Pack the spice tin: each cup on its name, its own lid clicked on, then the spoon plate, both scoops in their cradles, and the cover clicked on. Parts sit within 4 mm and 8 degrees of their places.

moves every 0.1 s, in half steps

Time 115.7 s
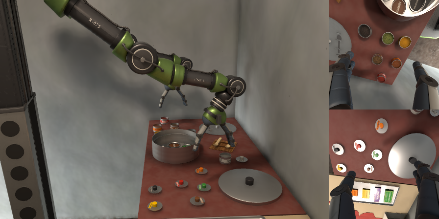C517 R543610495500600500597500525126t500425646i512574647m488574647e479524489 L509610635500600500403500475126t500575645i512426647m488426647e450521612

R496496500t500501500i500499500m500499500 L495496498t500499500i500501500m500501500
R497496502500496500500t500509500i500491500m500491500 L497496499501504497500t500491500i500509500m500509500
R498496505498488501500t500512500i500488500m500488500 L503494501502510495500t500488500i500512500m500512500
R501496511496472500500t500511500i500489500m500489500 L512490505500526488500t500489500i500511500m500511500
R504494519494454501500t500510499i500490499m500490499 L524484507502542483500t500489500i500511500m500511500
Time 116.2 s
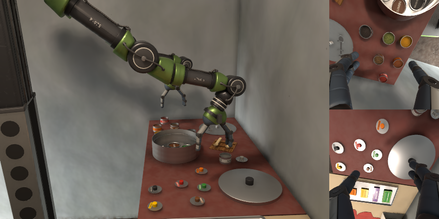C517 R544610495500600499595501531109t500437646i512562647m488562647e480523490 L510610635502600500402502480109t500564646i512438647m488438647e449522611

R506492527493438499500t500511500i500489500m500489500 L532476512503558477500t500489500i500511500m500511500
R510490534491426500500t500511500i500489500m500489500 L534468511507568476500t500489500i500511500m500511500
R511490535490420499500t500512500i500488500m500488500 L527458512511576478500t500489500i500511500m500511500
R511490535490418499500t500511500i500489500m500489500 L520452512513578482500t500489500i500511500m500511500
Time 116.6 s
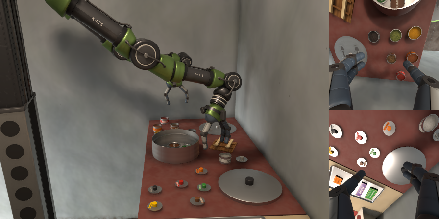C517 R546609500501600495577503564082t500450646i512549647m488549647e480522496 L516605637515599500402515515083t500551646i512451647m488451647e444529607

R509492536489418497500t500502500i500498500m500498500 L509446511516580487500t500498500i500502500m500502500
R512492537490418494500t500511499i500491499m500491499 L500440512520580491500t500490499i500508499m500508499
R510492538490418494500t500502500i500498500m500498500 L486432512524580498500t500500499i500501500m500500499
R512492537492418493500t500512498i500491499m500491499 L473426513528578505500t500490499i500508500m500508500
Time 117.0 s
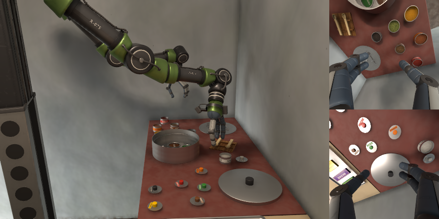C517 R548608506506599491540506591064t500459645i512540646m488540646e473527501 L517596639521598501420517558067t500542645i512458646m488458646e436536603

R513492539493416492500t500499500i500500501m500500501 L462420514531574510500t500498500i500501500m500501500
R513492541492416490500i500501500m500501500 L453418515531568515500t500500501
R514492542494416490500 L453428515528554514500t500503500m500499500
R515490544494418490500 L460444511523538512500t500502500
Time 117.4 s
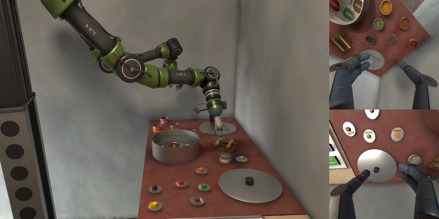C517 R551607513514599492495509599064t500459645i512540647m488540647e464535502 L511583642517598510448501586064t500541646i512460647m488460646e428543599

R516490546496418489500 L473466506514524508500
R518490549498418488500 L486482503507512505500
R521492555500418488500
R525490557500418488500
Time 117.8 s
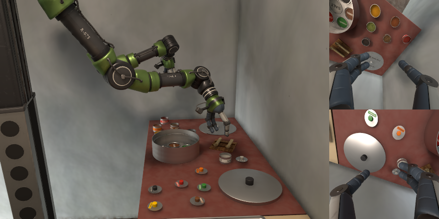C517 R555606521522598499451512586065t500459645i512541647m488541647e456541501 L508579643514598514458493590065t500542645i512459647m488460646e425544598

R528488567503416489500
R533486575503416489500
R538484589504420491500
R542482596504426491500
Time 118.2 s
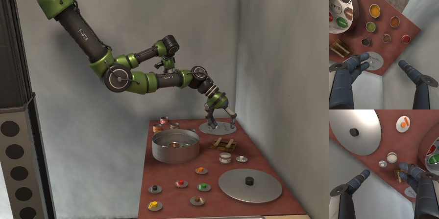C517 R560604533525596510418515555065t500459645i512541647m488541647e454542501 L508579643514598514458493590065t500542645i512459647m488460646e425544598

R540484588505440493500
R532486569506458494500
R519492542505476497500
R507494521503488498500
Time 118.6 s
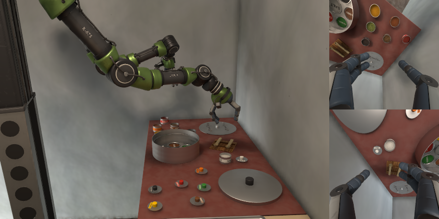C517 R566602546523595519406517530065t500459645i512541647m488541647e459538504 L508579643514598514458493590065t500542645i512459647m488460646e425544598

hold
hold
hold
hold
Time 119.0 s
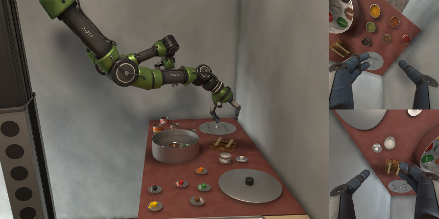C517 R566602547524595520406517528065t500459645i512541647m488541647e459538504 L508579643514598514458493590065t500542645i512459647m488460646e425544598

hold
hold
R496496497
L498498497
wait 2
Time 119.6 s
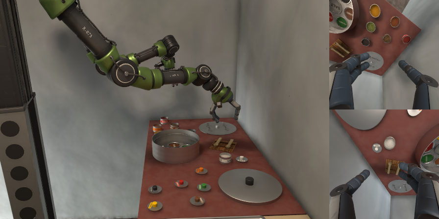C517 R566602547524595520406517528065t500459645i512541647m488541647e459538504 L508579643514598514458493590065t500542645i512459647m488460646e425544598

hold
hold
R499502498 L497502499
R497512499e505508502 L497510499e505512502
R497526499e505524502 L497526499e505526502
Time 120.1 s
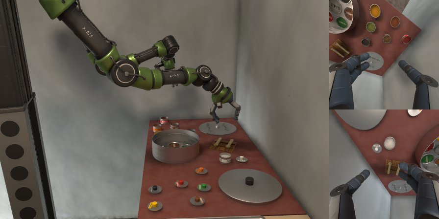C517 R566603547524595520406517528065t500459645i512541647m488541647e459538504 L508580643514598514458493590065t500542645i512459647m488460646e425545598

R497542499e505540502 L497542499e505542502
R497556499e506548503 L499556498e503550501
R499564498e508550502 L499564498e503554501
R499564498e506550503 L499564498e503556501
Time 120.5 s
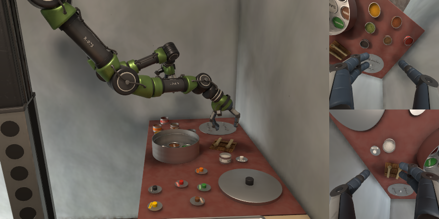C517 R566612547523595520406517528065t500459645i512541647m488541647e459546504 L508590643514598514458493590065t500542645i512459647m488460646e425552598

R499558498e505552502 L497560499e503556501
R496554497e505554502 L497554499e503554501
R496552497e504552503 L497554499e503554501
R496554497e505552502 L497552499e503552501
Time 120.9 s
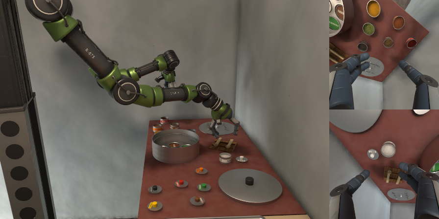C517 R566621547524595520406517528065t500459645i512541647m488541647e459555504 L508599643514598514458493590065t500542645i512459647m488460646e425561598

R497552499e505550502 L497552499e504552500
R497550499e505550502 L497550499e504552500
R497550499e505550502 L499550498e504552500
R497550499e505550502 L499550498e504552500
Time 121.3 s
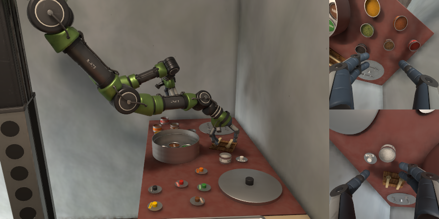C517 R566630547524595520406517528065t500459645i512541647m488541647e459564504 L508608643514598514458493590065t500542645i512459647m488460646e425570598

R499552498e505550502 L499550498e504552500
R499546498e505552502 L497548499e505552502
R499538498e503550501 L497538499e505550502
R497522499e503536501 L497524499e505534502
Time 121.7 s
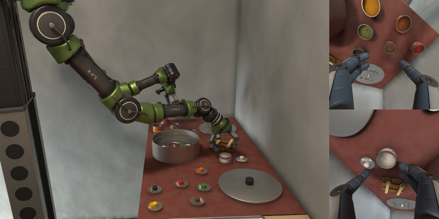C517 R566638547524595520406517529065t500459645i512541647m488541647e459573504 L508615643514598514458493590065t500542645i512459647m488460646e425579598

hold
hold
hold
hold
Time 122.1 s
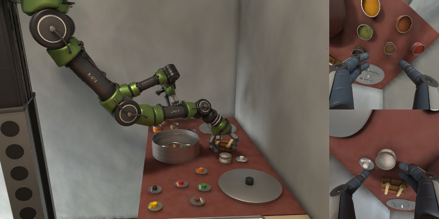C517 R566639547524595520406517529065t500459645i512541647m488541647e459575504 L508616643514598514458493590065t500542645i512459647m488460646e425581598

hold
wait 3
R498500497
R497508495
R498520492t500504500i500496500m500496500
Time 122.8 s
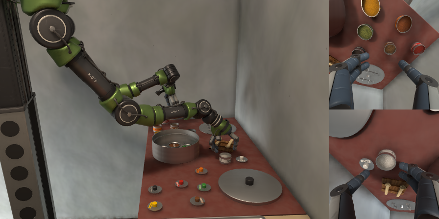C517 R566639547524595520406517528065t500459645i512541647m488541647e459575503 L508616643514598514458493590065t500542645i512459647m488460646e425581598

R498538492t500505500i500495500m500495500
R500552491t500505500i500495500m500495500
R499552494t500505500i500495500m500495500
R498542497t500505500i500495500m500495500
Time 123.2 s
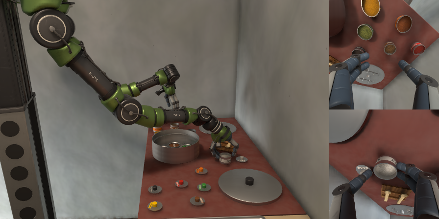C517 R566647546523595520406517528053t500465645i512535647m488535647e460574504 L508616643514598514458493590065t500542645i512459647m488460646e425581598

R497524499t500505500i500495500m500495500
R497510499t500505500i500495500m500495500
Rt500502500i500499500m500498500
Rt500506498i500496499m500496499
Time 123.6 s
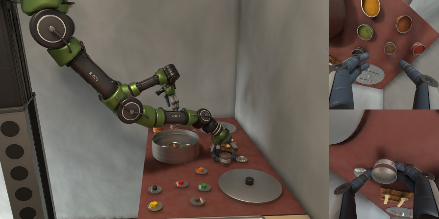C517 R566649546524595520406517529049t500467645i512532646m488533646e461573504 L508616643514598514458493590065t500542645i512459647m488460646e425581598

Rt500511498i500493499m500493499
Rt500512497i500492498m500492498
Ri500492499m500491499
Ri500491499
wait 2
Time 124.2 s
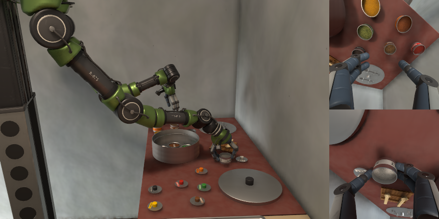C517 R566649546523595520406517529048t500468645i512532647m488533647e461573504 L508616643514598514458493590065t500542645i512459647m488460646e425581598

R497488499
R497472499
R494442501500504500500
R489414504500506500500
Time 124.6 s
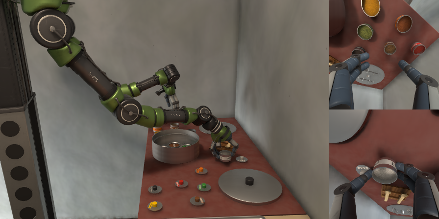C517 R566644546524595520406517529048t500468645i512532647m488533647e460574504 L508616643514598514458493590065t500542645i512459647m488460646e425581598

R470394512500508500500
R451390523500508500500
R424404536
R403426547
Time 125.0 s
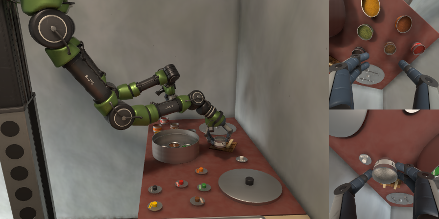C517 R558628550525595519407517533048t500468645i512532647m488533647e453579503 L508616643514598514458493590065t500542645i512459647m488460646e425581598

R388456553
R379478558498498501500
R375492559498496501500
R373498560500494500500
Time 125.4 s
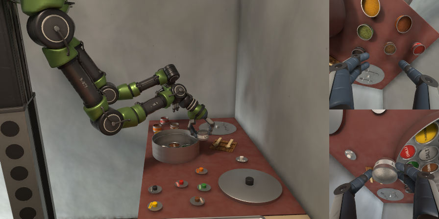C517 R539624559525595519407518532048t500468645i512532647m488533647e441584503 L508616643514598514458493590065t500542645i512459647m488460646e425581598

R375502559501494502500
R376502560501494502500
R383502556501492502500
R393500551500492500500
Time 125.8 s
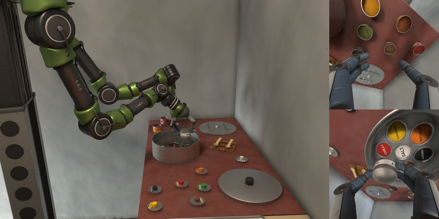C517 R519624569524595520406517529048t500468645i512532647m488533647e431588501 L508616643514598514458493590065t500542645i512459647m488460646e425581598

R416500538
R441500526500494500500
R468500513
hold
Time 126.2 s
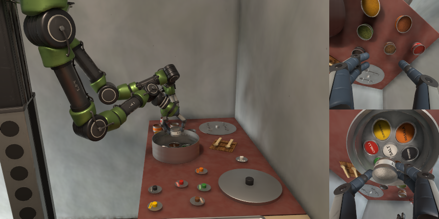C517 R510624574523595521405518526048t500468645i512532647m488533647e426589500 L508616643514598514458493590065t500542645i512459647m488460646e425581598

R496498500501500502500
R497498499
hold
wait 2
R498508497
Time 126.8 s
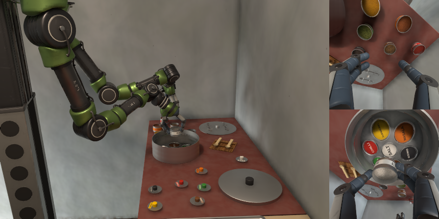C517 R509624574523595521405517526048t500468645i512532647m488533647e426589500 L508616643514598514458493590065t500542645i512459647m488460646e425581598

R498522497499500503500
R498548497
R496568497
R496584497
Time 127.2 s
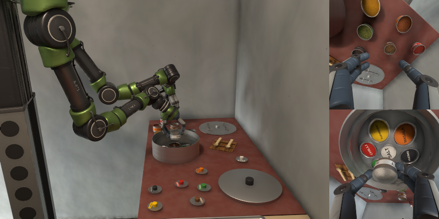C517 R509631574522596520405516526048t500468645i512532647m488533647e426589500 L508616643514598514458493590065t500542645i512459647m488460646e425581598

R496586497t500510499i500490498m500490498
R498574497
R499556498t500507499i500493498m500492498
R499540498t500503500i500498500m500498500
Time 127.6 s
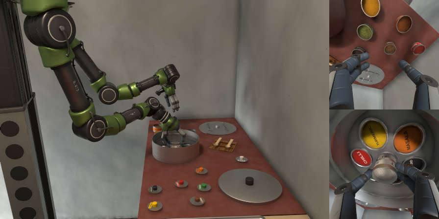C517 R509644573521596520405516526048t500468645i512532647m488533647e426589500 L508616643514598514458493590065t500542645i512459647m488460646e425581598

R499528498t500500499i500501500m500501500
R497518499t500498499i500502500m500503500
Rt500497499i500503500m500503500
Rt500496500i500504500m500504500
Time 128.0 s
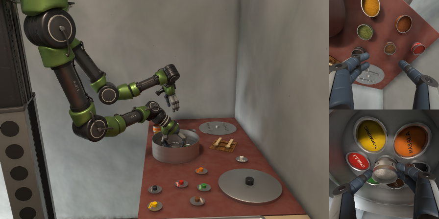C517 R509647574522595520405516526053t500466645i512534647m488536647e426589500 L508616643514598514458493590065t500542645i512459647m488460646e425581598

Rm500502500
hold
R499498498t500498501
R499492498
R499480498
